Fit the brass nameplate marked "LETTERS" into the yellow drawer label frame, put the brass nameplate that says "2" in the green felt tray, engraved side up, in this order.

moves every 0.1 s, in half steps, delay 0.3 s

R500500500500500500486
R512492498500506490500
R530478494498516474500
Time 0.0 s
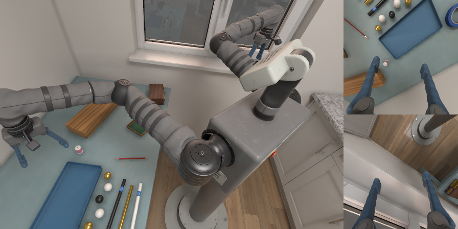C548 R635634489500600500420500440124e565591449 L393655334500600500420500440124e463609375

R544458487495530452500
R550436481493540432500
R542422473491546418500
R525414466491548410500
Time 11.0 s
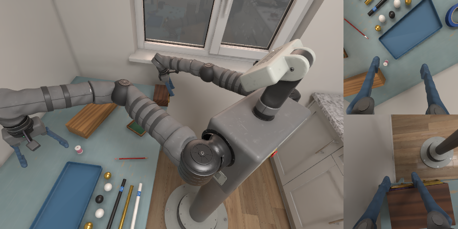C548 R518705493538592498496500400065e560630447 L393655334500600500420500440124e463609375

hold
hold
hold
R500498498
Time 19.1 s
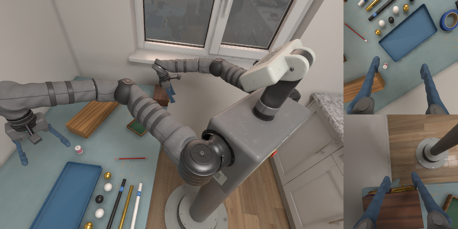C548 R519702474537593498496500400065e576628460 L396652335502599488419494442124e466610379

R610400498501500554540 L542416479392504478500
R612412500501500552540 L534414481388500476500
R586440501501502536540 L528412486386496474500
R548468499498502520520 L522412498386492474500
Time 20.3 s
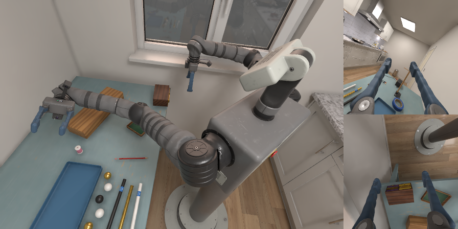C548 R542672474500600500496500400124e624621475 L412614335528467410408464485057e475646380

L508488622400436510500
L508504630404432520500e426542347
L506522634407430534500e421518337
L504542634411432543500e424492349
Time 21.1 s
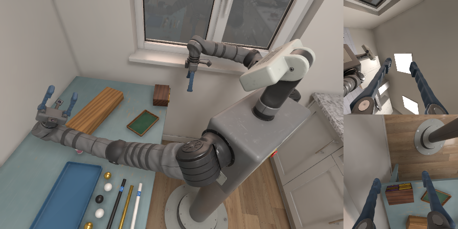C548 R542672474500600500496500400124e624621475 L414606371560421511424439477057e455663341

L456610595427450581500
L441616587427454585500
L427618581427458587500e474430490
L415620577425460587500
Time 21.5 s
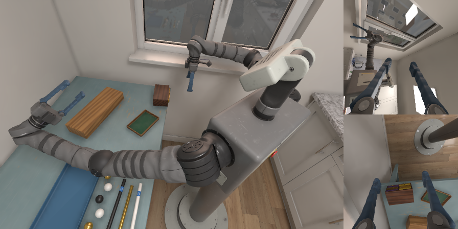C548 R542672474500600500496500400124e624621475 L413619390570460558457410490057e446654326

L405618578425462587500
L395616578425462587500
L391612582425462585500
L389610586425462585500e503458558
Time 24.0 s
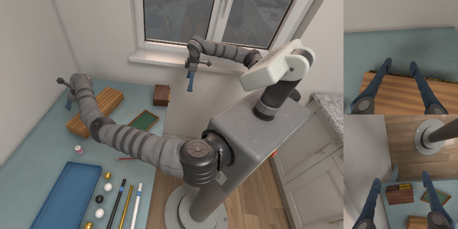C548 R542672474500600500496500400124e624621475 L368689435448582522539500592057e446634350

L539524567502500506500e533488557
L535536555502500506500e531500550
L527542536
L518540518
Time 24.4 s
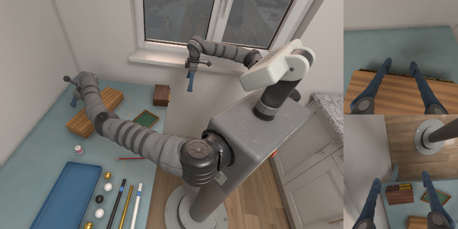C548 R542672474500600500496500400124e624621475 L373691445445580523539500592057e451631359

L514530504
L512520498
L510510496e490498484
L512506494e486492482
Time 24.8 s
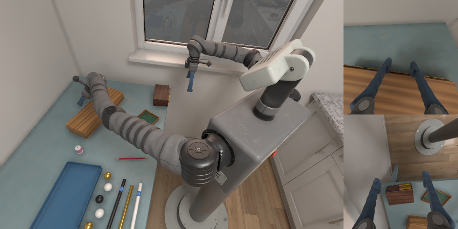C548 R542672474500600500496500400124e624621475 L377697451444579524539500592057e454632363

L518502490
L530500486
L540500479
L552502475
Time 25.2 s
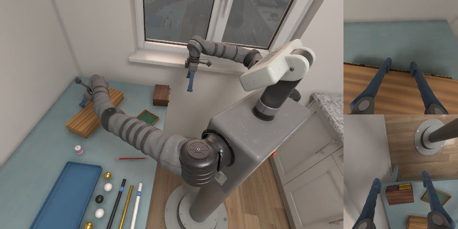C548 R542672474500600500496500400124e624621475 L379699450443579524539500592057e453633361

L550500475
L544502479e477484462
L532502483
hold
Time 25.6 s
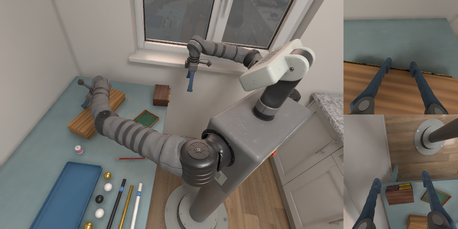C548 R542672474500600500496500400124e624621475 L384699448443578524539500592057e449631355

L510502496
hold
hold
L498500502
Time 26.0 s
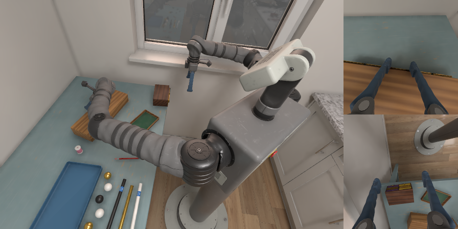C548 R542672474500600500496500400124e624621475 L389699445443578524539500592057e446630350

L488496506500500498500
L474492512506500496500
L462486519514500494500
L460488527534500481500
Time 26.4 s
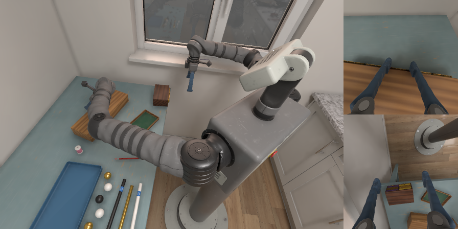C548 R542672474500600500496500400124e624621475 L389699445443579524539500592057e446629350

L465492533552498471500
L467498533565498463500
L471502534571498457500
L475504534573498455500
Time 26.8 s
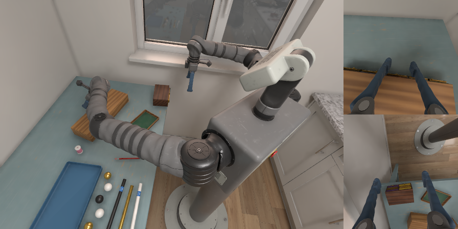C548 R542672474500600500496500400124e624621475 L384697448448579532539489592057e446630351

L475504534571498455500
L473506532563498459500
L474506528553500465500
L484508520536500477500
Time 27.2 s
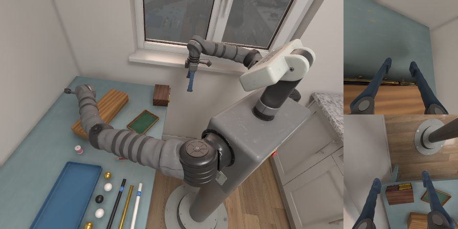C548 R542672474500600500496500400124e624621475 L380698454466573560530448580057e446638345

hold
hold
hold
hold
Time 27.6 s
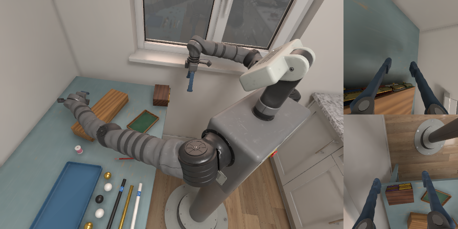C548 R542672474500600500496500400124e624621475 L377699458478559577518424563057e450644351

hold
hold
hold
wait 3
L496492484488502504508
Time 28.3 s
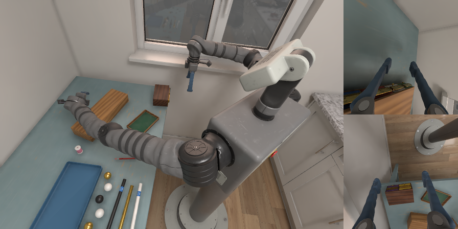C548 R542672474500600500496500400124e624621475 L376699459478558578517423562057e451645352

L491484464474502510500
L491478444456504517500
L491478430440506521500
L495482426430508521500
L497484424426510521500
L499488420424512521500
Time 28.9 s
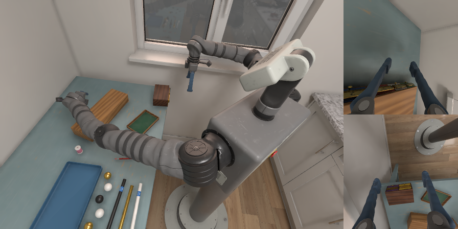C548 R542672474500600500496500400124e624621475 L375697455476565572521431569058e448642348

L503490418424512519500
L507492420432510515500
L509492428444508511500
L507494448462506507500
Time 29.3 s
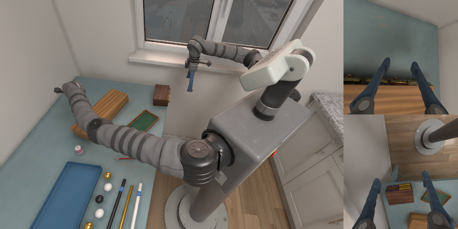C548 R542672474500600500496500400124e624621475 L375695443470584545532464588065e445631348

hold
hold
L502500498
hold
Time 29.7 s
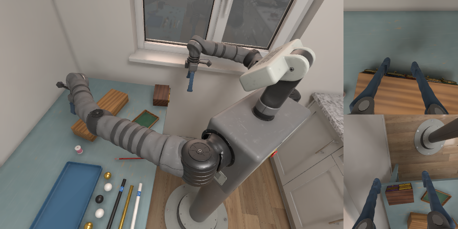C548 R542672474500600500496500400124e624621475 L376694431465592518538496592065e446624351

hold
hold
hold
L502502502
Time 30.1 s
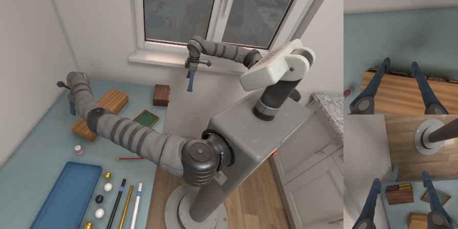C548 R542672474500600500496500400124e624621475 L376694430465592515539500592065e446624352

hold
hold
hold
hold
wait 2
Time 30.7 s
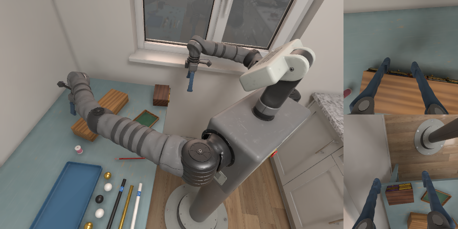C548 R542672474500600500496500400124e624621475 L376694430465592515539500592065e446624352

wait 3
L502516498
L504534496
L508550494
L510554494
L512548494
L512536494
L510522496
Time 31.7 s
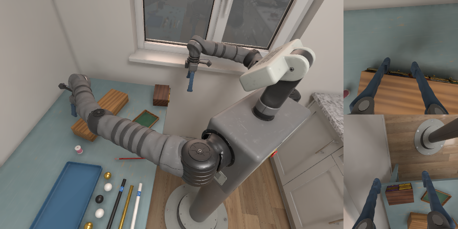C548 R542672474500600500496500400124e624621475 L377698430465592515539500592065e446626352

L510512496
L510506496
L510502496
hold
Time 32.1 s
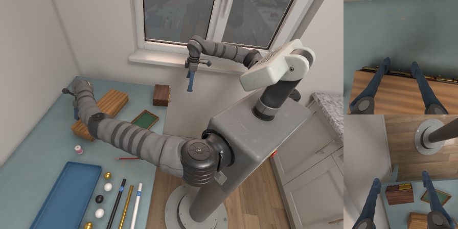C548 R542672474500600500496500400124e624621475 L379704429465592515539500592065e446629350

L506500498
hold
L506500498500500498490
L504502500500500498490
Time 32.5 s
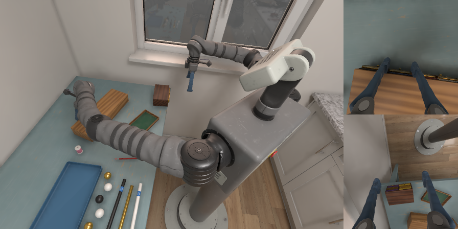C548 R542672474500600500496500400124e624621475 L380705429465592515539500592065e445629348

L504502500500500500490
hold
L504502500500502500490
hold
hold
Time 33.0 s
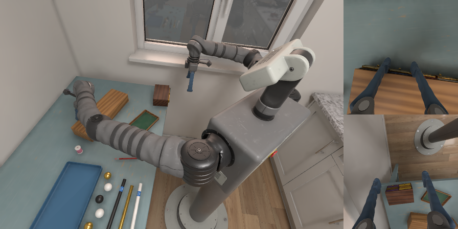C548 R542672474500600500496500400124e624621475 L380705428465593515539500592057e445629348

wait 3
L502498498
L500494500
L500490500
L500484500
L500478500
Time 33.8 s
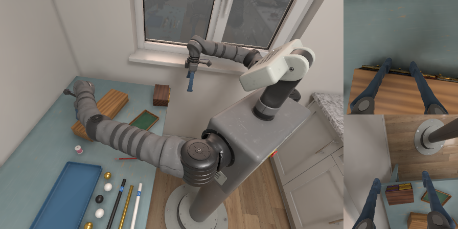C548 R542672474500600500496500400124e624621475 L380705429465592515539500592055e445629348

L500470500
L502450500
L508428500500502498500
L534410501500514494500
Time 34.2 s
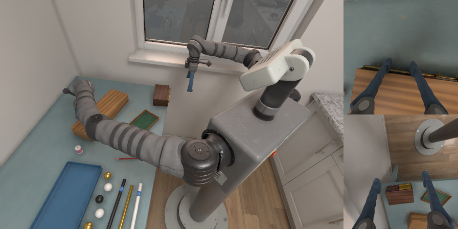C548 R542672474500600500496500400124e624621475 L380703429465592515539500592055e445628348

L570408501500530490500
L608428502502548486500
L636456502504564482500
L648480504508574480500
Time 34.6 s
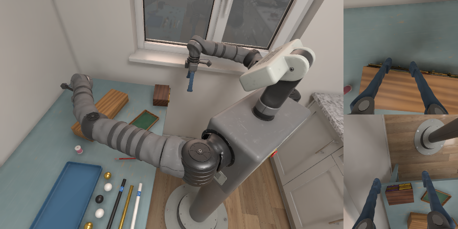C548 R542672474500600500496500400124e624621475 L382693429466593516541500591055e443623345

L652492504512580480500
L648498504518582484500
L644500504522584486500
L638500504528584490500
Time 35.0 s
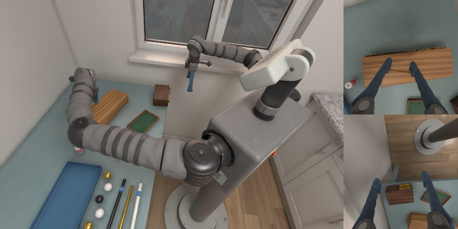C548 R542672474500600500496500400124e624621475 L400684429479594526566494575055e438618333

L636498504532582491500
L634498504536580495500
L636496504540578497500
L638498504546576501500
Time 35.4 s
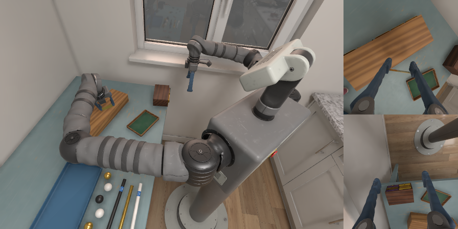C548 R542672474500600500496500400124e624621475 L423684430500592540591483538055e436621322

L642498504550572503500
L646510504552568505500
L644526504554564505500
L622564504552556507500
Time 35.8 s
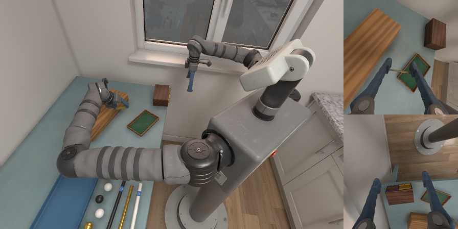C548 R542672474500600500496500400124e624621475 L444683430521582552598479493055e436627313

L592594503546546507500
L554610501534530505500
L528604502
L508572500
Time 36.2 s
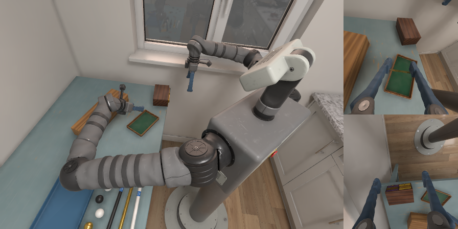C548 R542672474500600500496500400124e624621475 L466687431540567562588490454055e438636307

L502540500
hold
hold
hold
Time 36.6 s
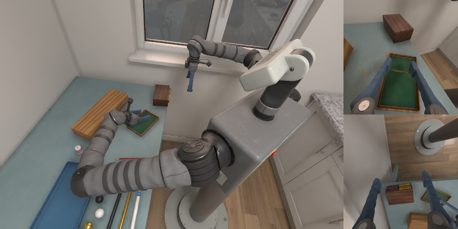C548 R542672474500600500496500400124e624621475 L473703431547559566582500442055e441647306

hold
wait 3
L500500498
hold
hold
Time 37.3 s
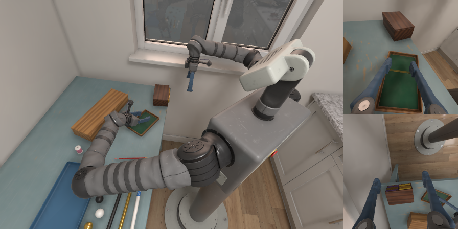C548 R542672474500600500496500400124e624621475 L473704431547559566582500442055e442648306

L508512494
L514524488
L514530488
L510528492
L504524496
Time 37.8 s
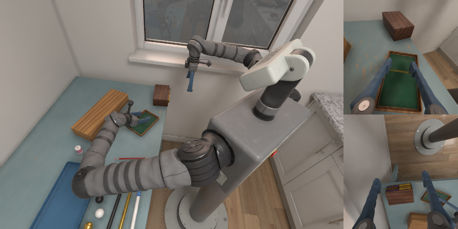C548 R542672474500600500496500400124e624621475 L474706430547559566582500442055e442649306

L502520500
hold
hold
hold
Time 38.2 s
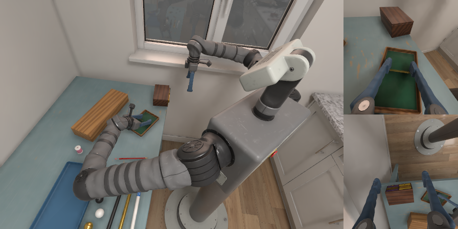C548 R542672474500600500496500400124e624621475 L475710429547559566582500442055e442650305

L500504500500500500514
hold
hold
hold
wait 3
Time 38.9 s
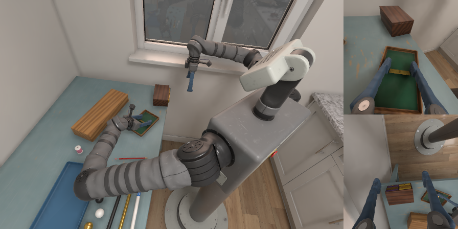C548 R542672474500600500496500400124e624621475 L475710429546559566582500442066e443651305

L500492498
L500478498
L500452500
L498428500
L496402498498500500500
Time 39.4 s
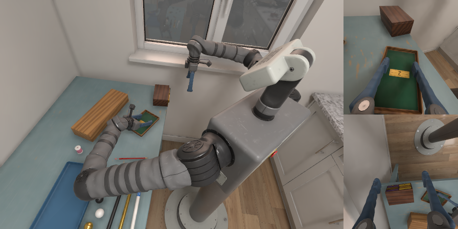C548 R542672474500600500496500400124e624621475 L475710429547559566582500442069e443651305

L494386490494500502540e480434488
L484380474478500514540
L471384456460500527540
L455394437449500537540
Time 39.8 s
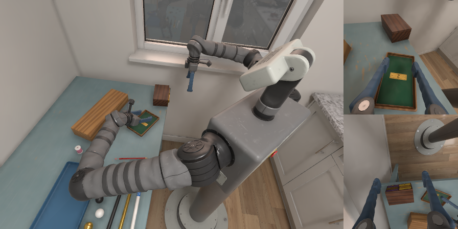C548 R542672474500600500496500400124e624621475 L475699429546559566582500443069e441646304

L445408425445500539540
L453436439458500529540
L471464462474500516540
L490486484488500506540
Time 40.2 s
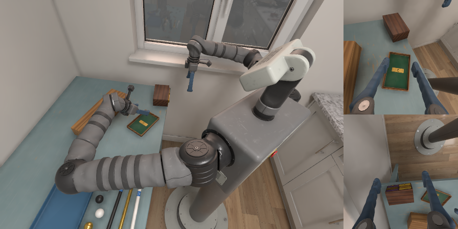C548 R542672474500600500496500400124e624621475 L471681422537576553582500442069e437631304

L498496496494500502517
hold
hold
hold
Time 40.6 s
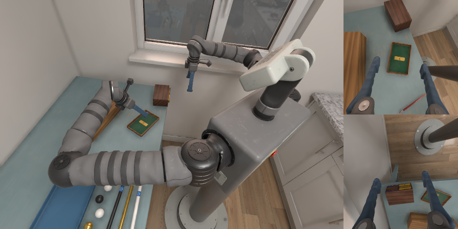C548 R542672474500600500496500400124e624621475 L466674416529586542582500443124e436622306

hold
hold
hold
hold
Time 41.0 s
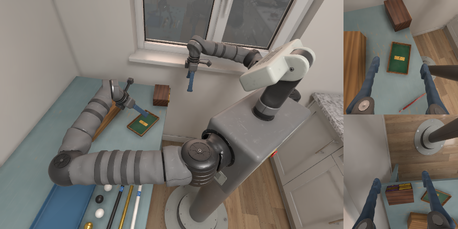C548 R542672474500600500496500400124e624621475 L466674416529587541582500443124e436621306

hold
hold
hold
hold
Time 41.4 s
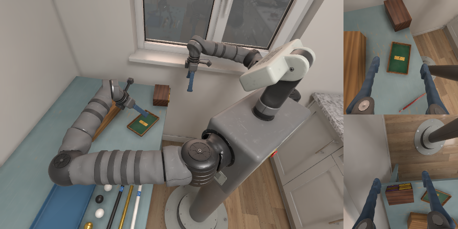C548 R542672474500600500496500400124e624621475 L466674416529587541582500443124e436621306

hold
hold
hold
hold
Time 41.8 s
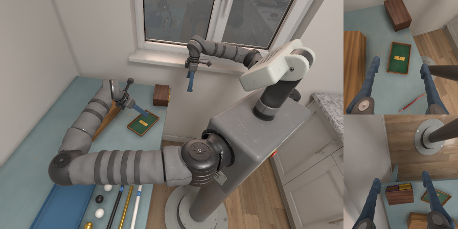C548 R542672474500600500496500400124e624621475 L466674416529587541582500443124e436621306

done
